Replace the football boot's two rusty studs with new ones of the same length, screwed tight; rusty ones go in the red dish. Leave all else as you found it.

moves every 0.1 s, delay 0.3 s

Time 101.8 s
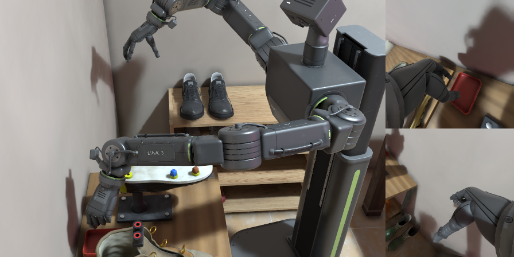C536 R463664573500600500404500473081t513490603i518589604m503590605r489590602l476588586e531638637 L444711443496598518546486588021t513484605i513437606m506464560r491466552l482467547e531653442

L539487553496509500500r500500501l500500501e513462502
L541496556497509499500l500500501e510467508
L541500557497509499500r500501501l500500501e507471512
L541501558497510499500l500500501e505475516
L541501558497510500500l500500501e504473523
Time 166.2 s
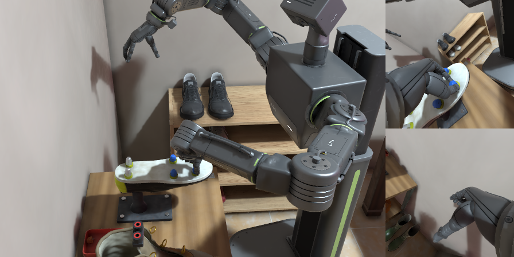C536 R463664573500600500404500472081t513490603i518589604m503590605r489590602l476588586e531638637 L505697472500600500494500400003t520471603i513449604m506463556r492467550l482467545e563650409

L500499500499497500500t497487496i503514495
L501499500499492500500t501500500i500501500m500500501r500501501l500501501
L502499500499478500500t500501500i500499500
L502499499499464501500t500501500i499499500e524491490
L502499499500454501500t500501500i500498500
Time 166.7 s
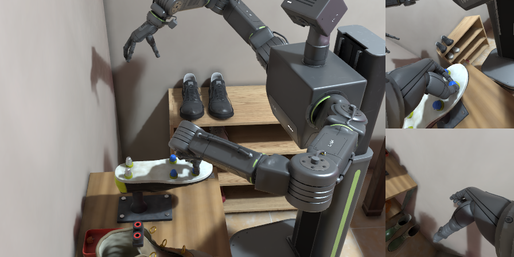C536 R463664573500600500404500473081t513490603i518589604m503590605r489590602l476588586e531638637 L505697472500600500494500400004t519472603i514449604m506463554r492466548l482466543e563650409

L502499500501452501500t500502500i500498500
L501499500501462501500t500503499i500498499e519486496
L501499501501476500500i500498499
L501499501501488500500t497504500i499498500m500500503r500500501l500500501
Lt495504501i499498501m500500505r500500503l500500503
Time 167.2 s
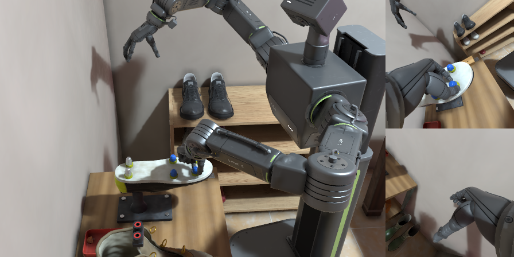C536 R463664573500600500404500473081t513490603i518589604m503590605r489590602l476588586e531638637 L505697472500600499545499411008t520475604i513445605m506463555r492467549l482467544e573646405

Lt495503501i500498501m500500505
Lt496502501m500500502l501501502
Li500499500m499500502r500500502l501500501
Lm499500502l500500501
L501499499500499500500t499495500i500505500m500500502r500499503l500499503
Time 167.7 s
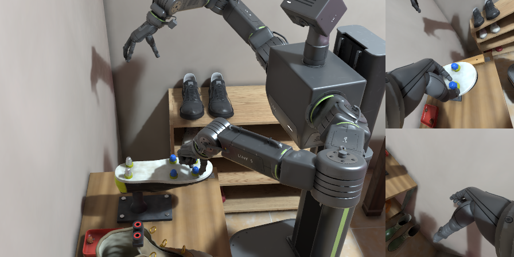C536 R463664573500600500404500473081t513490603i518589604m503590605r489590602l476588586e531638637 L505697472500600500559500419015t514480604i513442605m506463560r492467552l482468547e574644405

L500499499500496500500t499490500i500510500
Lt500493499i501507499r500499501l500500501
L500500499t500501500i500501500
Lt500494498i501507498
Lt502482494i503519493m500500498r500500498l500500498
L501500500499511500500t503472488i505528486m500500497l501500498
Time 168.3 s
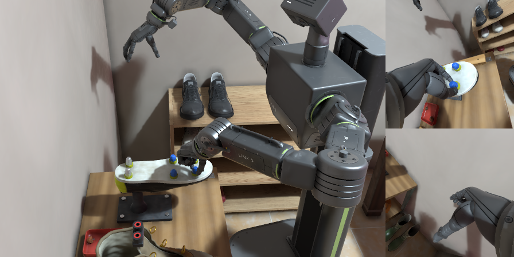C536 R463664573500600500404500473081t513490603i518589604m503590605r489590602l476588586e531638637 L505697472500600500561500421007t513475604i513447605m506463562r492466555l482467550e575644405

L501499500499530500500t503471487i505529485r500500497
L501499500500549500500i505529485m500500497l501499498
L501499501501560500500r500500498e465516512
L502499502502553500500t499473487i506529484m500500497r500500498l500500498
L502499502501535500500r500500498l500500498
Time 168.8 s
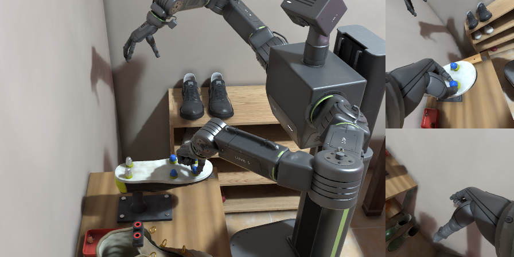C536 R463664573500600500404500473081t513490603i518589604m503590605r489590602l476588586e531638637 L505697472500600498539499408003t516472604i513449605m506463559r492466552l483467547e571647406

hold
Lt493473487m500500498r499500498l500500498
hold
Lt491473487i506529484m500500498r500499498l500499499
Lt496480491i504523489
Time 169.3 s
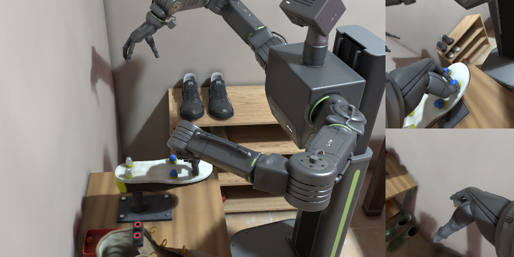C536 R462664573500600500404500473081t513490603i518589604m503590605r489590602l476588586e531638637 L504697472500600500493500400003t521471604i513449605m506463556r492466550l482467545e563650409

Lt497493498i502508498m500500501r500500501l500500501
L504496500500500500500t500501500i500499500m500500501l500501501
L504485500500498500500i500499500
L505471497500495500500t500501500i500499500
L509458487500487500500t500502500i500499500e521483493
L514452475500479500500t496508501i499493500m500501502r500500502l500500501
L521452462500472500500t494514501i500487500m500500504
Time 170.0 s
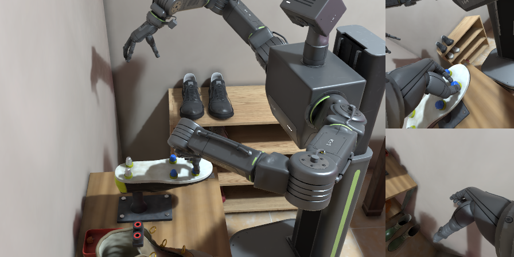C536 R463664573500600500404500473081t513490603i518589604m503590605r489590602l476588586e531638637 L505693472500600500494500400005t521473604i513447605m506463555r492466549l482467545e563648409

L526456455500469500500t494517500i500483500l500499503
L528462452500471500500t495517500i500484500m499500505r500500502l500500503
L526467454500476500500
L522474461500484500500t498506500r500500502
L517480471m500500501r500500502l501500501
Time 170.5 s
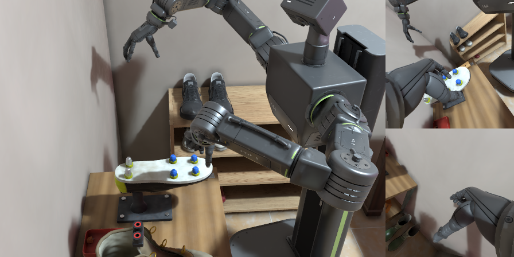C536 R463664573500600500404500472081t513490603i518589604m503590605r489590602l476588586e531638637 L512676460500600500526500403028t516488605i513432605m506463559r492466551l482466547e578644404

L511488482l501500501
Lt499500500r500500502
Ll500500501
hold
hold
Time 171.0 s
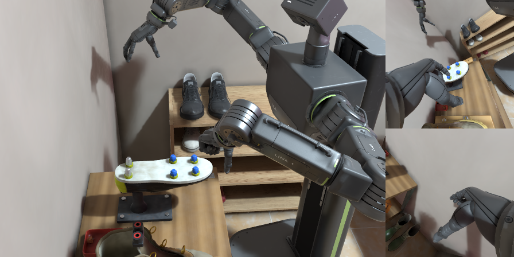C536 R463664572500600500404500473081t513490603i518589604m503590605r489590602l476588586e531638637 L519667446499600500543501410040t513497605i512425605m505464562r492466554l482467549e593647400

hold
hold
hold
hold
hold
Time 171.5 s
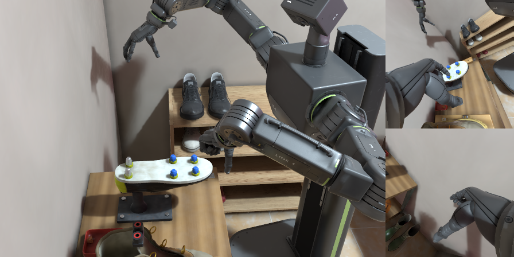C536 R463664573500600500404500473081t513490603i518589604m503590605r489590602l476588586e531638637 L519667446500600500543500410040t512497605i512425605m505464562r492466555l482467550e593647400

hold
hold
hold
hold
hold
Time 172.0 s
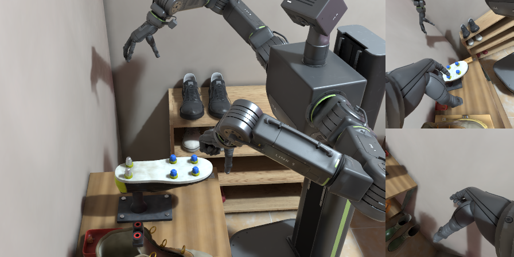C536 R463664573500600500404500473081t513490603i518589604m503590605r489590602l476588586e531638637 L519667446500600500543500410040t512497605i512425605m505464562r492466555l482467550e593647400

done
